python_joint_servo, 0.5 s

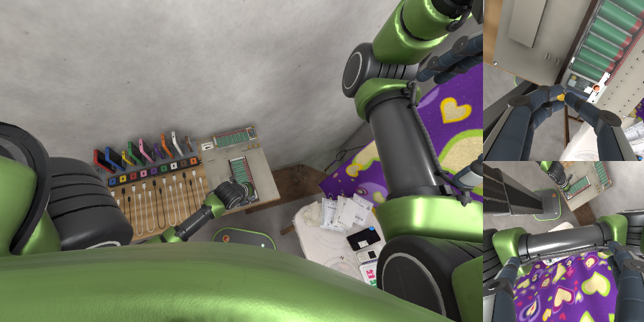R joints -3 76 129 -2 114 2, 271 -206 1622, 0 0 -100, 100 0 0, 126, tips 0 -75 146, 12 74 147, -12 74 147. L joints -38 -24 108 6 -45 170, 303 36 917, 0 0 -100, 70 -71 -1, 0, tips 0 10 145, 12 -9 146, -12 -5 145. Torso joints 832. Base. Head 10 66. Camera 92 10 1814, 40 7 -91, 17 -99 0
right.servo_j([-0.056, 1.330, 2.259, -0.039, 1.996, 0.026])
right.gripper.move(0.126)
right.move_thumb(0.000, -0.075, 0.146)
right.move_index(0.012, 0.074, 0.147)
right.move_middle(-0.012, 0.074, 0.147)
left.servo_j([-0.668, -0.417, 1.881, 0.108, -0.777, 2.970])
left.gripper.move(0.000)
left.move_thumb(0.000, 0.010, 0.145)
left.move_index(0.012, -0.009, 0.146)
left.move_middle(-0.012, -0.005, 0.145)
torso.move(0.832)
base.move(0.000, 0.000, 0.000)
head.move(0.170, 1.149)

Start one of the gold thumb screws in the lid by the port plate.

left.servo_j([-0.663, -0.409, 1.852, 0.115, -0.757, 2.960])
left.move_thumb(0.000, 0.004, 0.143)
left.move_index(0.012, 0.000, 0.142)
left.move_middle(-0.012, -0.001, 0.144)
head.move(0.168, 1.147)
